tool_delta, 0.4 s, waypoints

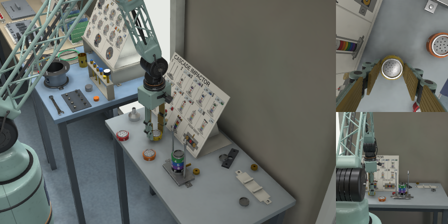R -55 1156 1368, 0 100 0, -70 0 -71, 54. Camera 2047, 0 61 79, 100 0 0

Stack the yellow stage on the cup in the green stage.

R620484417500500500496
